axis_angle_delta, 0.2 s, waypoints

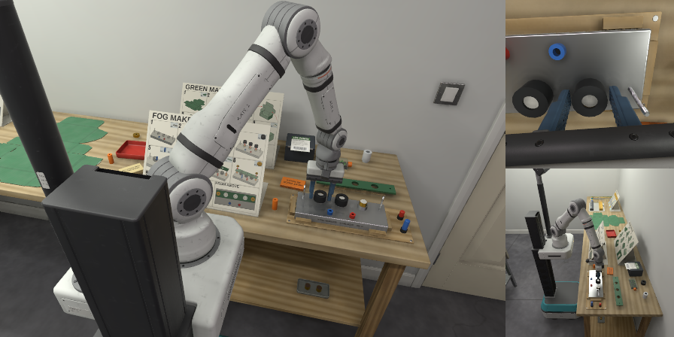R 420 -323 61, 0 0 -100, -5 100 0, 49. Base. Camera -433 -248 734, 81 15 -57, 20 -98 3

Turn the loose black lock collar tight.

position: 0.0 0.0 0.1; rotation: 0.01 0.00 1.00 29.0
base: 0.0 0.0 0.0
